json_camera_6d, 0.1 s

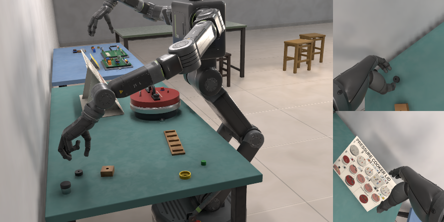R -339 -414 1934, 5 94 34, -81 23 -54, 96, tips 15 -12 123, 21 106 124, 4 106 125, -13 107 122, -28 104 102. L -296 143 1217, 5 94 34, 97 -13 22, 39, tips 16 -19 125, 24 -74 125, 6 -74 125, -9 -40 66, -21 -39 60. Base. Camera 609, -5 -94 -34
{"right": {"position": [-0.339, -0.414, 1.934], "rotation": [0.585, 0.250, -0.771, -0.809, 0.235, -0.538], "gripper": 0.096, "thumb": [0.015, -0.012, 0.123], "index": [0.021, 0.106, 0.124], "middle": [0.004, 0.106, 0.125], "ring": [-0.013, 0.107, 0.122], "little": [-0.028, 0.104, 0.102]}, "left": {"position": [-0.296, 0.143, 1.217], "rotation": [-0.254, -0.319, 0.913, 0.966, -0.134, 0.222], "gripper": 0.039, "thumb": [0.016, -0.019, 0.125], "index": [0.024, -0.074, 0.125], "middle": [0.006, -0.074, 0.125], "ring": [-0.009, -0.040, 0.066], "little": [-0.021, -0.039, 0.060]}, "base": [0.000, 0.000, 0.000]}

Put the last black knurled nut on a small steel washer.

{"right": {"position": [-0.339, -0.414, 1.934], "rotation": [0.585, 0.250, -0.771, -0.809, 0.233, -0.539], "gripper": 0.096, "thumb": [0.015, -0.012, 0.123], "index": [0.021, 0.106, 0.124], "middle": [0.004, 0.106, 0.125], "ring": [-0.013, 0.107, 0.122], "little": [-0.028, 0.104, 0.102]}, "left": {"position": [-0.296, 0.166, 1.217], "rotation": [-0.288, -0.315, 0.904, 0.956, -0.146, 0.254], "gripper": 0.039, "thumb": [0.015, -0.020, 0.125], "index": [0.024, -0.074, 0.125], "middle": [0.006, -0.074, 0.125], "ring": [-0.009, -0.040, 0.066], "little": [-0.021, -0.039, 0.060]}, "base": [0.000, 0.000, 0.000]}
